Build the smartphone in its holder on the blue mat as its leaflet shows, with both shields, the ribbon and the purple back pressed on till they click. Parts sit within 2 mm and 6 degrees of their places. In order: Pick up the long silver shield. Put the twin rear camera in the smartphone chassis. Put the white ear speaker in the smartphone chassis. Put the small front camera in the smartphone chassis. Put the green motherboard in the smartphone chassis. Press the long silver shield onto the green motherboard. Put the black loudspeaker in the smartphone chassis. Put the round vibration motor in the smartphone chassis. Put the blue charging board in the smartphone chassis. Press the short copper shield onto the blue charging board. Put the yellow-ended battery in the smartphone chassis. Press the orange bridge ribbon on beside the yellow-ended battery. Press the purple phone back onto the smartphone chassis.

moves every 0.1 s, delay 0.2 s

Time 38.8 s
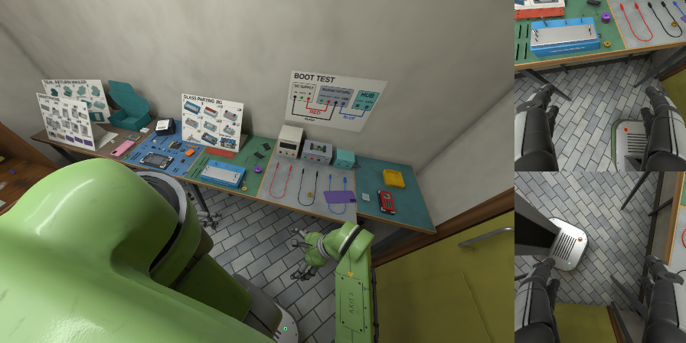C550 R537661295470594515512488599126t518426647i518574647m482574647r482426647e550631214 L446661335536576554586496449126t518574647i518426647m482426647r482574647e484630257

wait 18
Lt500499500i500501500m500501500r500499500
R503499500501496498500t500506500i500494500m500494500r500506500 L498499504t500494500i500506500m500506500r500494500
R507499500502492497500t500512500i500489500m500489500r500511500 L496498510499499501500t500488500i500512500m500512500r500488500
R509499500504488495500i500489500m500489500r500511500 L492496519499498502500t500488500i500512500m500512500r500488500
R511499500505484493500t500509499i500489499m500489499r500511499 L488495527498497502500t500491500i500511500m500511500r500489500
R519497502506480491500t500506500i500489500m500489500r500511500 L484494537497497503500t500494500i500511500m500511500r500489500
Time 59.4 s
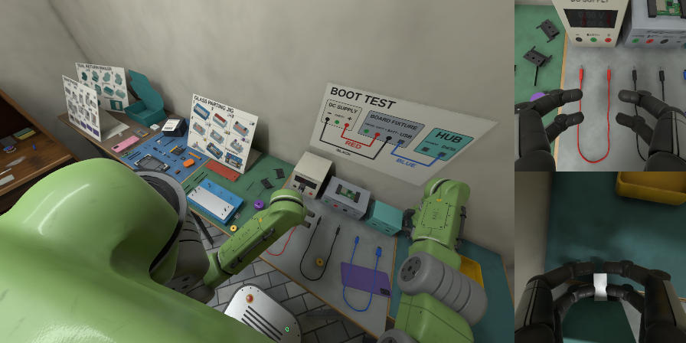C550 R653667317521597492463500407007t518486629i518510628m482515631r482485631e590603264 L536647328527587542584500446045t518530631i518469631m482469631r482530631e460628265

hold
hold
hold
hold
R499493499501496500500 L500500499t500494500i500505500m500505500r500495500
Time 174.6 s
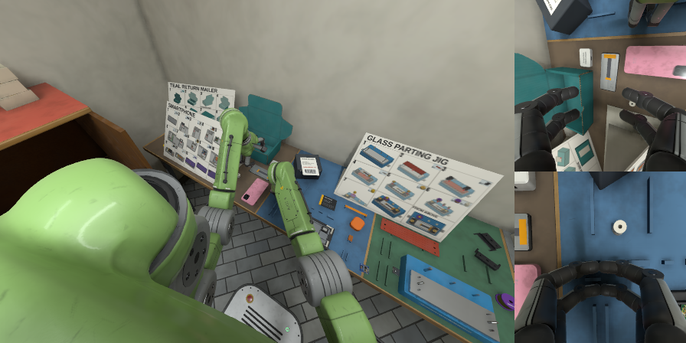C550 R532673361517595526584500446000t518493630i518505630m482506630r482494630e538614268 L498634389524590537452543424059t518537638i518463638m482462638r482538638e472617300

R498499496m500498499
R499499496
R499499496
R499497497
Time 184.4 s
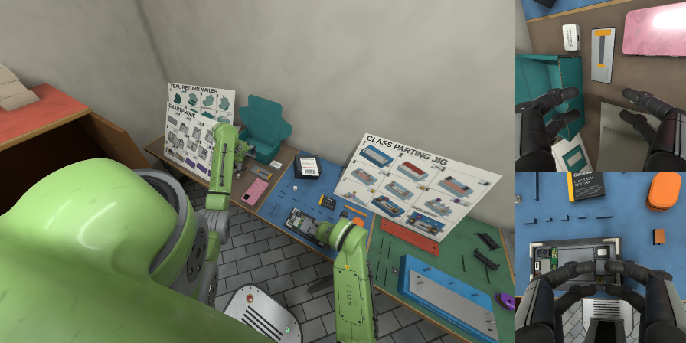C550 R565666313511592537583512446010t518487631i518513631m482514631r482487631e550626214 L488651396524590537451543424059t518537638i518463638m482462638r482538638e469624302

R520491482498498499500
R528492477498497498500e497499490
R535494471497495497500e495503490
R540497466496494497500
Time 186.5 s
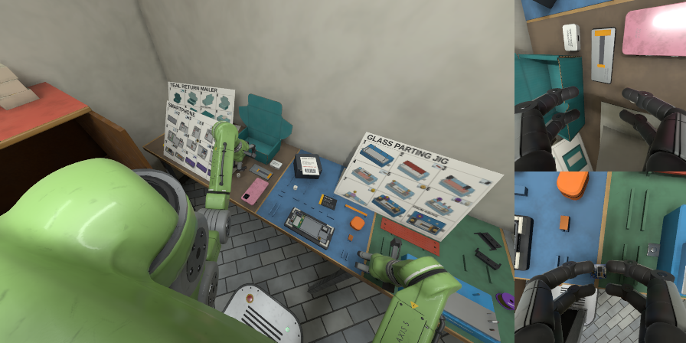C550 R599667286513595529591500459014t518485631i518515631m482515631r482485631e544625209 L488649397524590537452544424059t518537638i518463638m482462638r482538638e469623303

R502512503
R501510502501499500500
hold
R500502500
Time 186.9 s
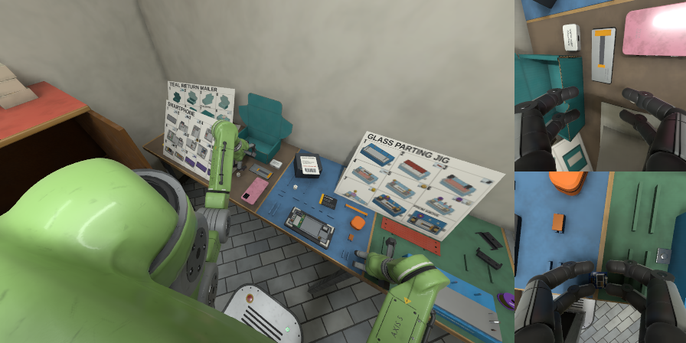C550 R599671288513595529592500460014t518485631i518515631m482515631r482485631e545627210 L488649397524590537451544424059t518537638i518463638m482462638r482538638e468622302

hold
Rt500506500i500495500m500495500r500505500
hold
Ri500494500r500505500
R500500499t500504499i500494499m500495500r500502500
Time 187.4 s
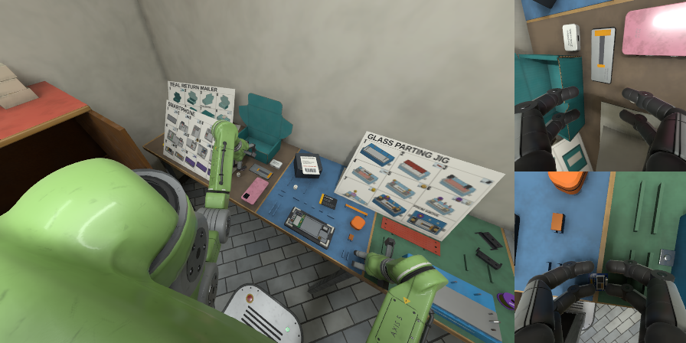C550 R600672288513595530592500461012t518486631i518515631m482514631r482486631e545628210 L488649397524590537452544424059t518537638i518463638m482462638r482538638e469622303

Rt500503500i500494500m500500499r500500499
Rt500503500i500495500m500500499r500500499
Rt500504500
Rt500500499i500497498m500496499r500504499
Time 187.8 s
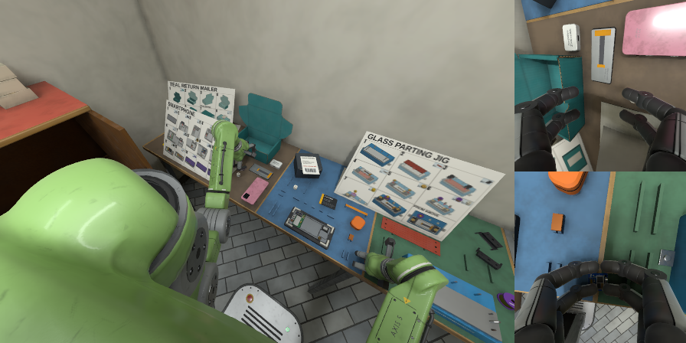C550 R600672288513595530592500461000t518492631i518507631m482511631r482488631e545628210 L488649397524590537451544424059t518537638i518463638m482462638r482538638e469622303

R500498499t500500498r500504499
R500494499t500501498i500496497m500494499r500505499
R500489499
R500485499
R500484499
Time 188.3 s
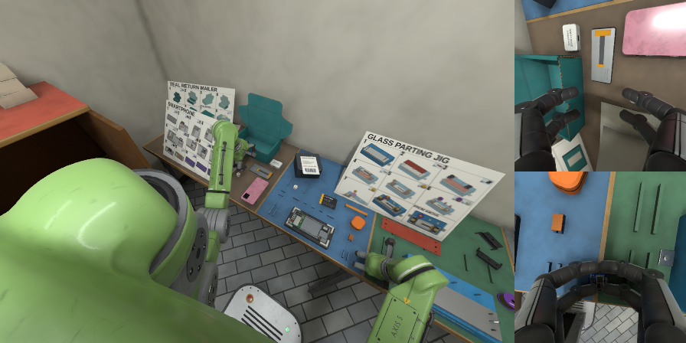C550 R600671288513595530592500461000t518492630i518506631m482511631r482488631e545627210 L488649397524590537451544424059t518537638i518463638m482462638r482538638e469622302

R500484499
R500487499
R500493499
hold
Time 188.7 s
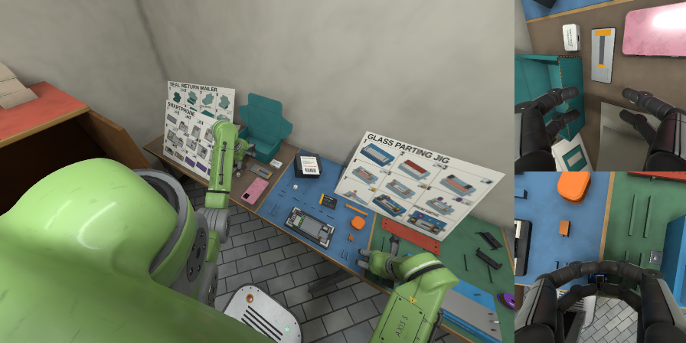C550 R600665288513594530592500461000t518493630i518506630m482510632r482488632e545626211 L488649397524590537451544424059t518537638i518463638m482462638r482538638e469622302

hold
hold
hold
R494496504500501500500
R488493510499502500500
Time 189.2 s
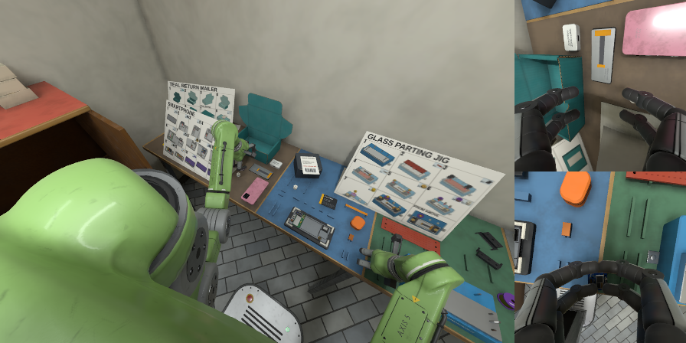C550 R600664288513594530592500461000t518493630i518506630m482510632r482488632e546625211 L488649397524590537451543424059t518537638i518463638m482462638r482538638e469622302

R479491518499503499500t500501499i500498498
R472492524499504499500
R464495531498505500500
R460498535498506500500
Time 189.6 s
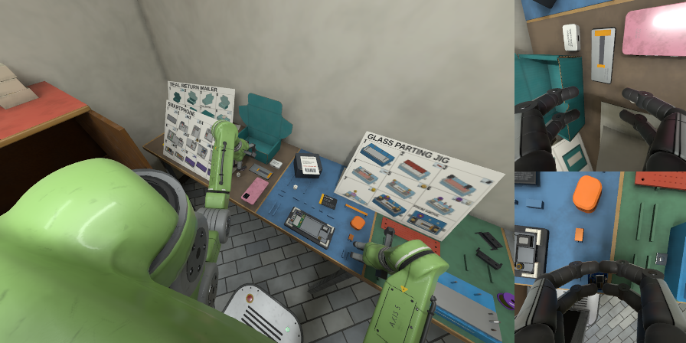C550 R593661294515595528591499458000t518493630i518506630m482510632r482488632e547625212 L488649397524590537451543424059t518537638i518463638m482462638r482538638e469622303

R459501536498506500500
R461505534499506500500
R468510527499504500500
R477515519499503500500
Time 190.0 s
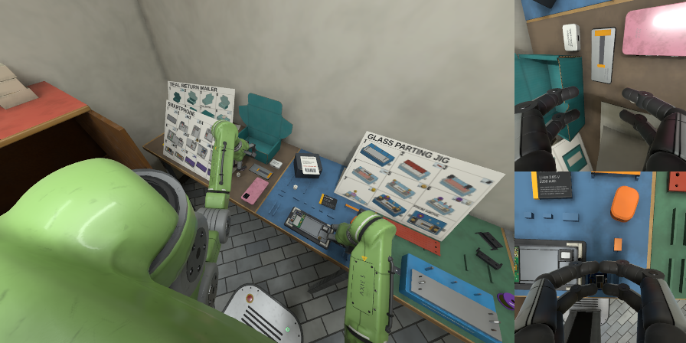C550 R578661308517596524587497450000t518493630i518506630m482510632r482488632e551625220 L488649397523590537451543424059t518537638i518463638m482462638r482538638e469622302

R487516510
R493513505
R498508501501500501500
R500503499
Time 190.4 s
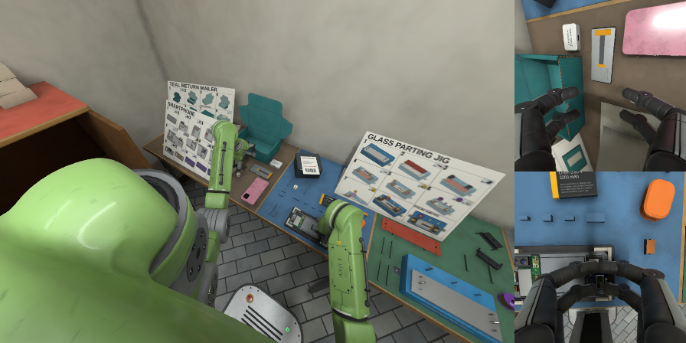C550 R569667315519596521584495447000t518493630i518506630m482510632r482488632e551626227 L488649396524590537452543424059t518537638i518463638m482462638r482538638e469622302

hold
hold
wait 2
R501500498
hold
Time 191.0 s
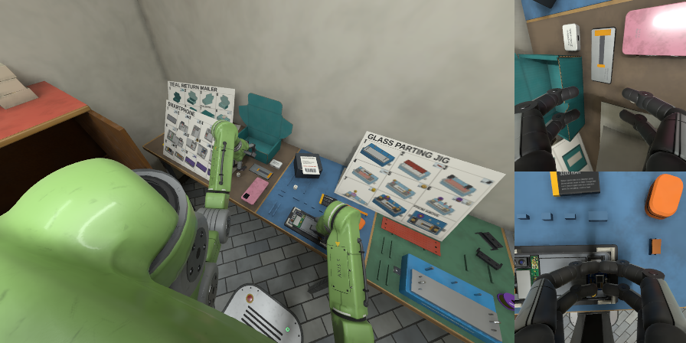C550 R569668315518596522585496447000t518493630i518506630m482510632r482488632e551627227 L488649396524590537452543424059t518537638i518463638m482462638r482538638e469622302

R501501499
R500502499
hold
R500501499m500495497
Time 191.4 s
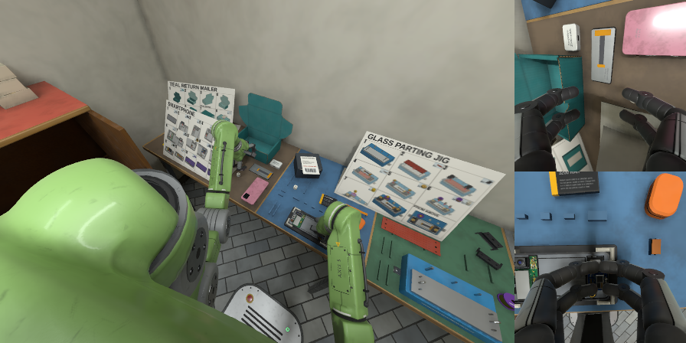C550 R569669315518596522585496447000t518493630i518506630m482510632r482488632e551627227 L488649396524590537451544424059t518537638i518463638m482462638r482538638e469622302

R500501500
hold
R500501501
hold
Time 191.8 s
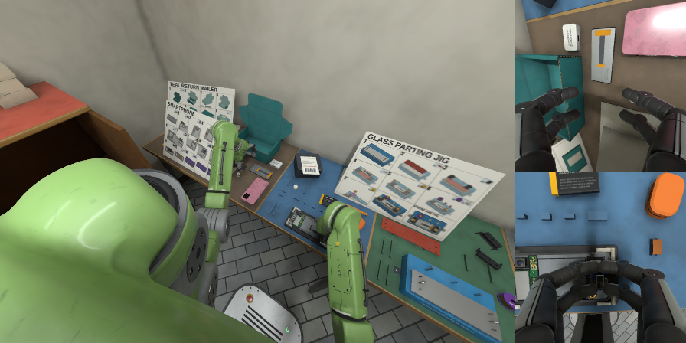C550 R569669316518596522585496447000t518493630i518506630m482511632r482488631e551627227 L488649397524590537452544424059t518537638i518463638m482462638r482538638e469622302

hold
Ri500498499
Rt500499500i500500499m500497498r500503499
Rt500495500i500505500m500500498r500500499
Rt500494501i500508501m500503499r500497500
Rt500495501r500497500
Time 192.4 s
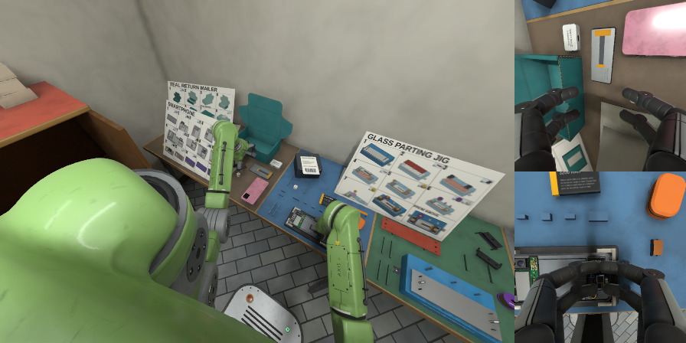C550 R569669316518596522585496447000t518492630i518506630m482511631r482489631e551627228 L488649397524590537451544424059t518537638i518463638m482462638r482538638e469622303

Rm500503500r500496501
Rr500496501
Ri500501500m500501500
R500499499r500497501
R499495498
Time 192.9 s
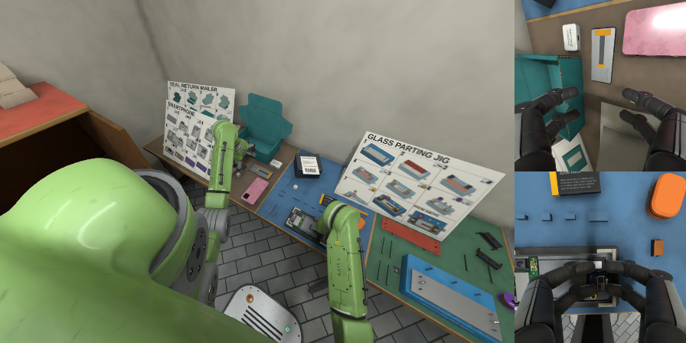C550 R569669316518596522585496447011t518486631i518514631m482514630r482486630e551627228 L488649396524590537451544424059t518537638i518463638m482462638r482538638e469622302

R499490497
R498487496r500500501
R497487495r500501500
R498492496
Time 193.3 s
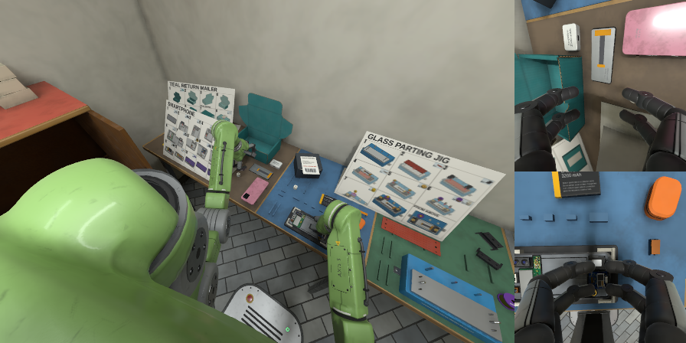C550 R568667315518596522585496447012t518486631i518514631m482514630r482484631e551627227 L488649396524590537451543424059t518537638i518463638m482462638r482538638e469622302

hold
Rr500501500
hold
R500499499
hold
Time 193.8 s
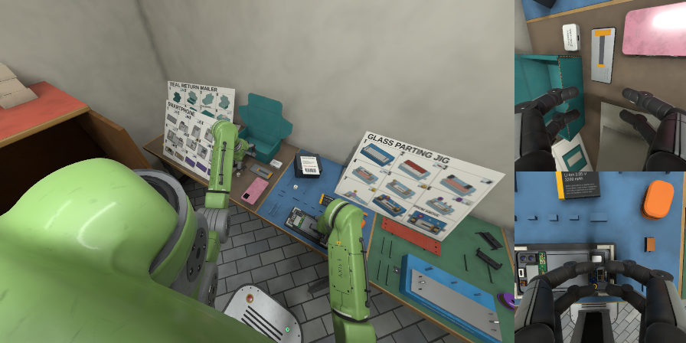C550 R568664315518596522585496447012t518486631i518514631m482514630r482485631e551626227 L488649396524590537452544424059t518537638i518463638m482462638r482538638e469622302

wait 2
R501506499500499500500t500499500i500501500
R502512500500498500500
R502513501
R502510501501499500500
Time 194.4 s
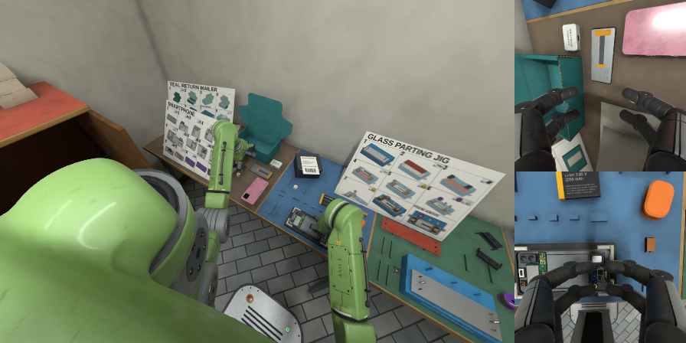C550 R568665315518596522585496447012t518486631i518514631m482514630r482486631e551626227 L488649396524590537452544424059t518537638i518463638m482462638r482538638e469622302

hold
R501502498
Rr500499500
hold
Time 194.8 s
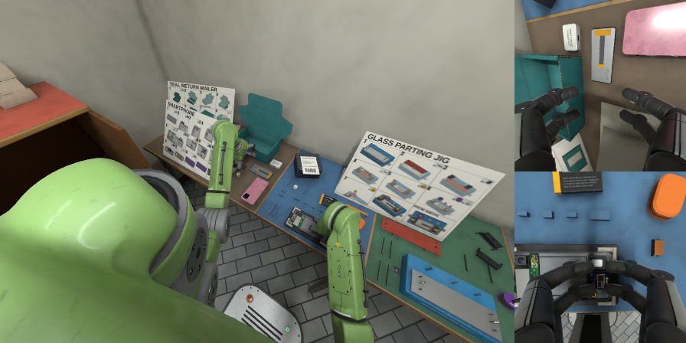C550 R568669315518596523586496449014t518485631i518515631m482514630r482486631e551628226 L488649396524590537451543424059t518537638i518463638m482462638r482538638e469622302

Rt500503499i500497499m500498500r500502500
R500500499t500505500i500495500m500496501r500504501
Rt500505500i500495500
R500500499500500500500t500504500i500495500m500495500r500504500
Rt500504500i500495500m500497500r500502500
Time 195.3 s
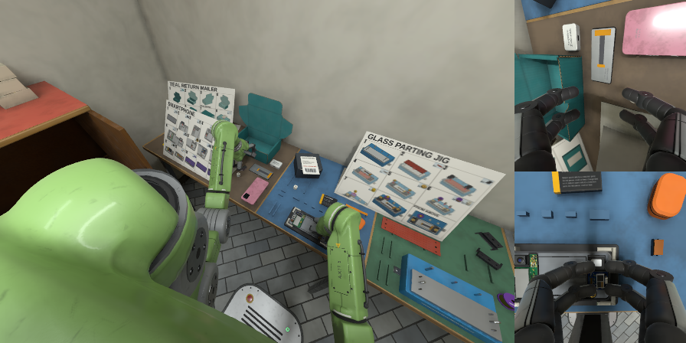C550 R569669315518596523586496449009t518488631i518513631m482513630r482487630e551628226 L488649396524590537452543424059t518537638i518463638m482462638r482538638e469622302

Rt500504500i500495500m500499500r500500499
Rt500504500i500495500m500500499r500500499
Rt500500499i500499499m500497498r500502499
Rt500500498i500497497m500495497r500504498
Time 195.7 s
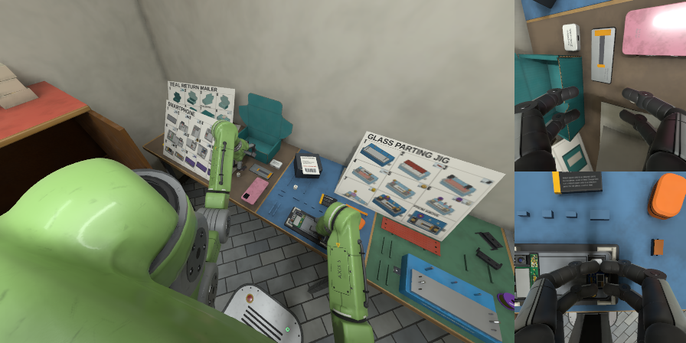C550 R569669315518596523586496449000t518493631i518507631m482511631r482489631e551627227 L488649397524590537452544424059t518537638i518463638m482462638r482538638e469622302

R501500500500501500500m500495498r500504499
R502500500500502500500t500502498i500496497m500494497r500505498
R502500501t500501500i500498499m500495498r500504499
Rt500501500
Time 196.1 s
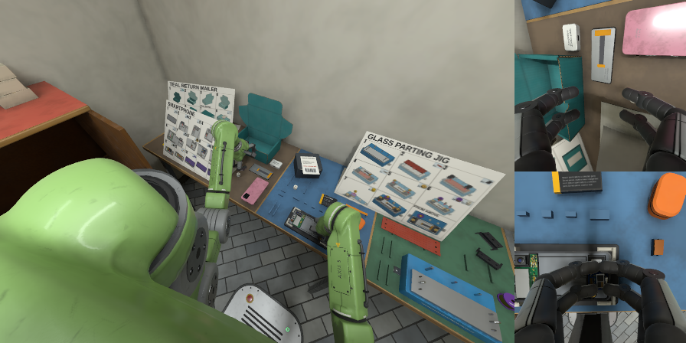C550 R569669316518596522585496448000t518492630i518506630m482511631r482488630e551627227 L488649397524590537451544424059t518537638i518463638m482462638r482538638e469622302

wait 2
Rt500499500i500501500m500498499r500503499
Rt500496500i500505500m500501499r500500499
Rt500494501i500508501m500503500r500498500
Rm500504500
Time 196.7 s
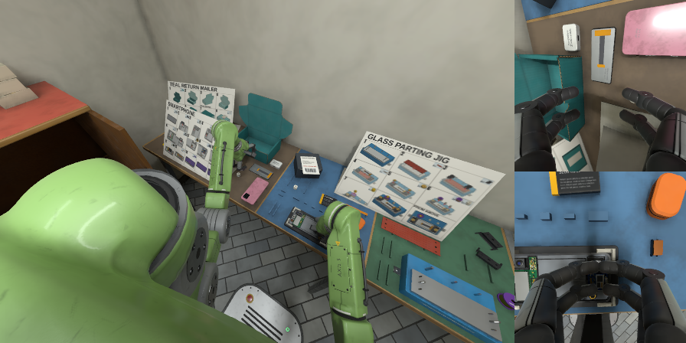C550 R569669316518596522585496447000t518492630i518506630m482511631r482488631e551627228 L488649397524590537452544424059t518537638i518463638m482462638r482538638e469622302

Rt500497500r500498500
hold
hold
R500499498m500501501
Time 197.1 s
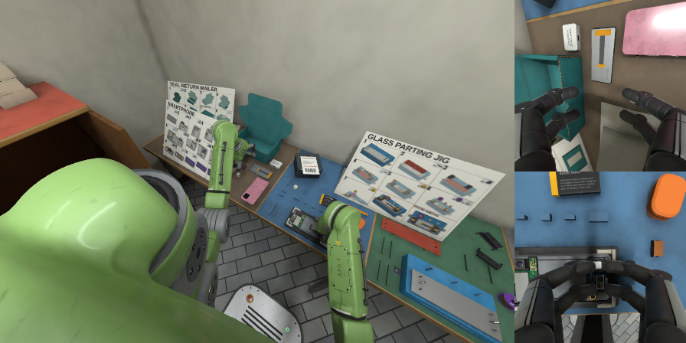C550 R569669316518596522585496447011t518486631i518514631m482514630r482486631e551627227 L488649396524590537451543424059t518537638i518463638m482462638r482538638e469622302

R499495498
R499490497
R498487496
R497487495m500499500
hold
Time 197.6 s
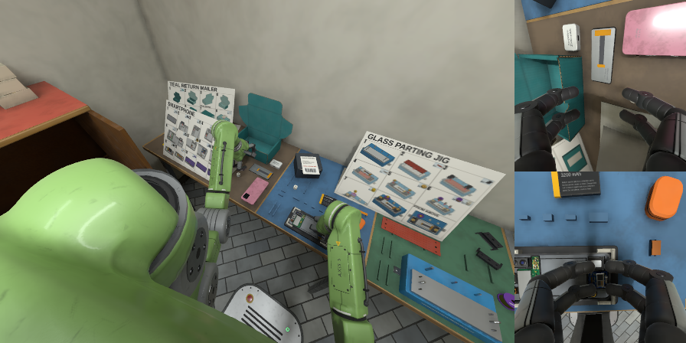C550 R569667316518596522585496447012t518486630i518514631m482515631r482486631e551627227 L488649396524590537451543424059t518537638i518463638m482462638r482538638e469622302

R499496498
hold
hold
hold
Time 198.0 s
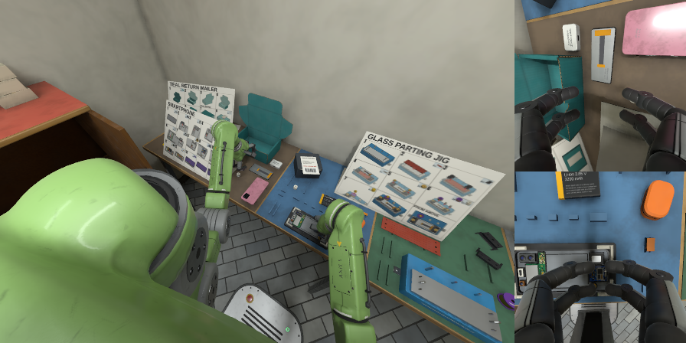C550 R568664315518596522585496447012t518486630i518514631m482514631r482486631e551626227 L488649396524590537452544424059t518537638i518463638m482462638r482538638e469622302

R506498499502500500500t500498500i500502500m500502500r500498500
R513495498503500499500
R522493496505500498500
R528493495506500497500
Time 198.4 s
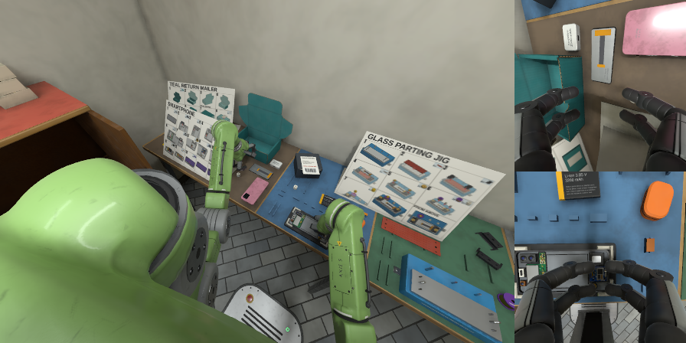C550 R569664315518596523585497447012t518486630i518514631m482514631r482486631e551626227 L488649396524590537452543424059t518537638i518463638m482462638r482538638e469622302

R535496495508500496500
R539499495509501496500
R537502495508501497500
R531503496507500497500
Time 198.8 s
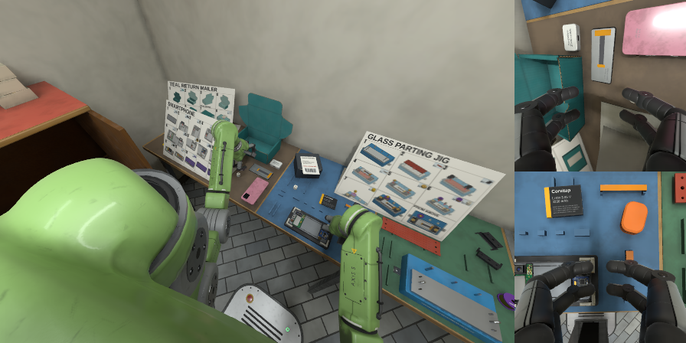C550 R582661314522592532585498447016t518484630i518516631m482516631r482484631e551628221 L488649396524590537451544424059t518537638i518463638m482462638r482538638e469622302

R522503497505500497500
R514503497503500498500
hold
R502501499
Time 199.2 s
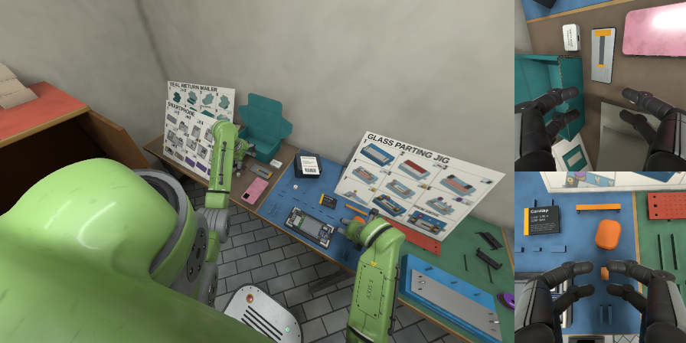C550 R593662313525588540584500446016t518484630i518516631m482516631r482484631e551630219 L488649396524590537451543424059t518537638i518463638m482462638r482538638e468622302

L500499499
hold
hold
R501504502
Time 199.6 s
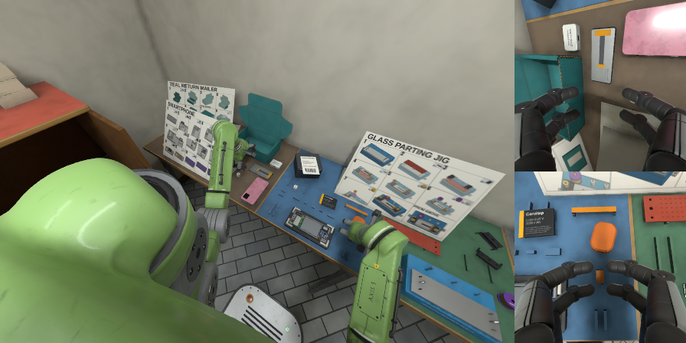C550 R594663313525588540584500446016t518484630i518516631m482516631r482484631e551630219 L488649397524590537451544424059t518537638i518463638m482462638r482538638e469622302

R503509504
R504512505
R503511504
R503509504
R502507503501500500500
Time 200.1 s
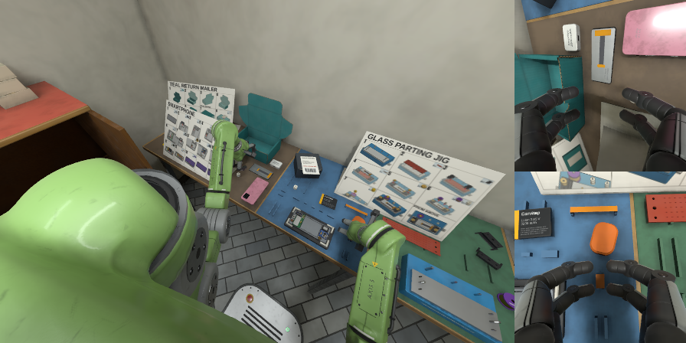C550 R596667315525588540584500446016t518484630i518516631m482516631r482484631e552631221 L488649397524590537451543424059t518537638i518463638m482462638r482538638e469622302

R501504501
hold
hold
hold
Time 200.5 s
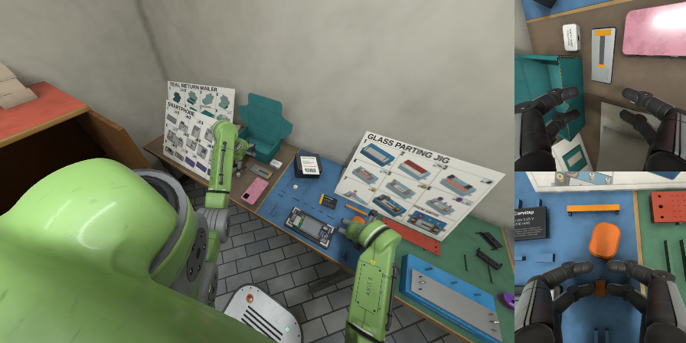C550 R596669316525588541584500446016t518484630i518516631m482516631r482484631e552632221 L488649396524590537451543424059t518537638i518463638m482462638r482538638e468622302

Rt500506500i500494500m500495500r500505500
hold
Rm500495500r500505500
Rt500501499i500497498m500497498r500503498
Rt500501499i500496497m500495497r500505497
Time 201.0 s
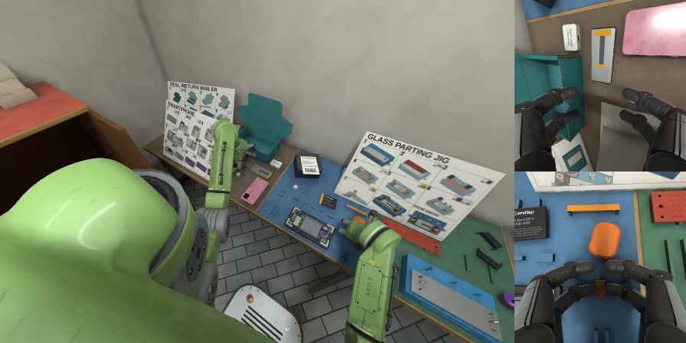C550 R596669316525588541584500446008t518488630i518512631m482513631r482487631e552632221 L488649397524590537451543424059t518537638i518463638m482462638r482538638e469622302

Rm500494496
R500498499t500501499
R500495499
R500492499
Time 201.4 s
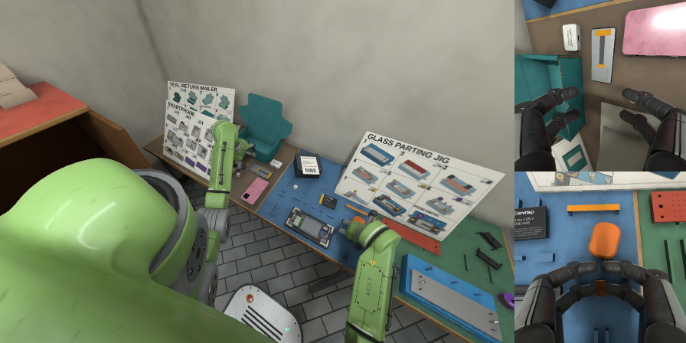C550 R596669316525588541584500446002t518490629i518508629m482513631r482487631e552632221 L488649397524590537451543424059t518537638i518463638m482462638r482538638e469622302

R500490499
R500489499
R500489499
R500491499
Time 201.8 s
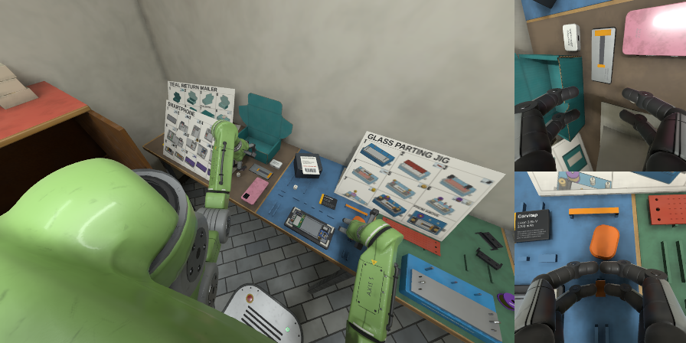C550 R596667316526588541584500446000t518491629i518507628m482512631r482487631e552631221 L488649397524590537451544424059t518537638i518463638m482462638r482538638e468622302

hold
R500498499
hold
hold
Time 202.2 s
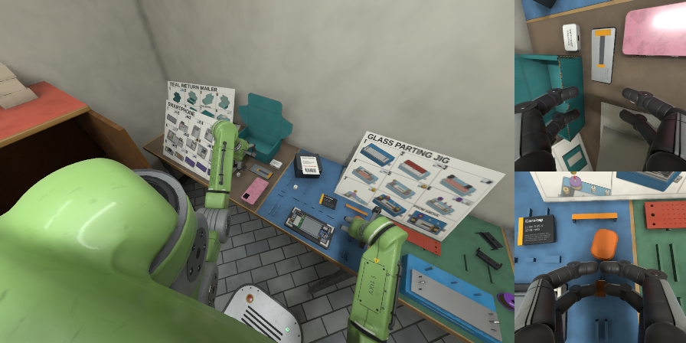C550 R596663316525588541584500446000t518491629i518507628m482512631r482487631e552631222 L488649397524590537451543424059t518537638i518463638m482462638r482538638e469622302

hold
R494498499
R486495500
R476493500
R468494501
R461497502
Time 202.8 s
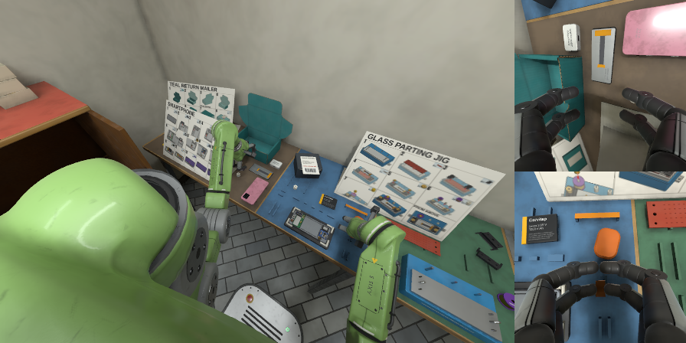C550 R592662316526588541584500446000t518491629i518507628m482512631r482487631e551630221 L488649396524590537451543424059t518537638i518463638m482462638r482538638e468622302

R458501502
R463507501500500500500
R472510501
R483511501
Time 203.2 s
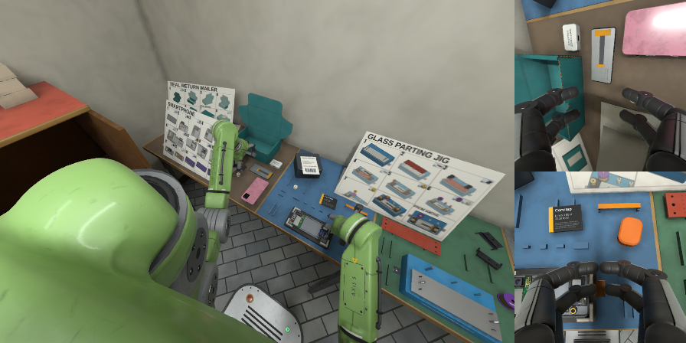C550 R579661317526588541584500446000t518491629i518507628m482512631r482487631e550630219 L488649397524590537451543424059t518537638i518463638m482462638r482538638e469622302

R491511500
hold
R499502499
hold
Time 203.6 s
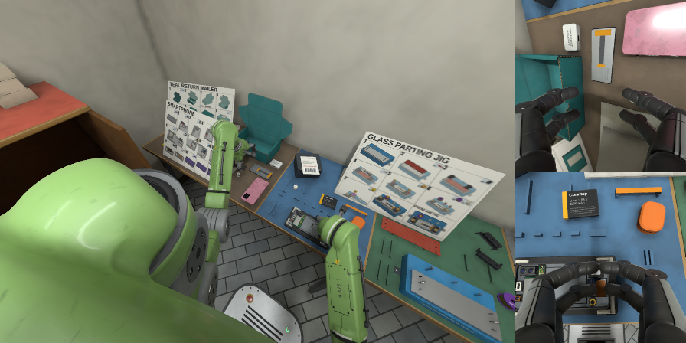C550 R570666318526588541584500446000t518491629i518507628m482512631r482487631e550632218 L488649397524590537451543424059t518537638i518463638m482462638r482538638e469622302

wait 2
R501501499
hold
R500502499
hold
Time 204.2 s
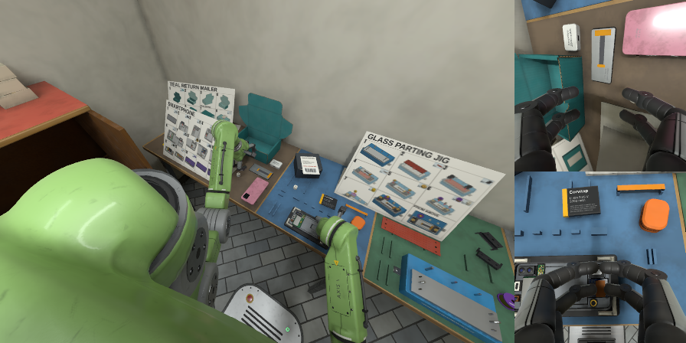C550 R570667318526588541584500446000t518491629i518507628m482512631r482487631e550632218 L488649397524590537452543424059t518537638i518463638m482462638r482538638e469622302

hold
R500500499
Rt500498501i500502501m500497498r500503498
Rt500496502i500506502m500500499r500500499
Rt500494502i500508503m500503500r500498500
